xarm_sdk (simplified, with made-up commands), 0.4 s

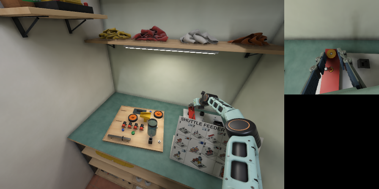R 884 -32 108, 61 19 -77, 30 -95 0, 36. Base. Camera 4 164 755, 78 28 -56, 33 -94 0
arm.set_servo_cartesian([883.6, -32.4, 108.1, -179.9, -39.7, 17.5])
arm.set_gripper_position(225)
base.move(0.0, 0.0, 0.0)

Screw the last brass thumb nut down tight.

arm.set_servo_cartesian([883.8, -32.0, 108.1, -180.1, -39.8, 17.8])
arm.set_gripper_position(3)
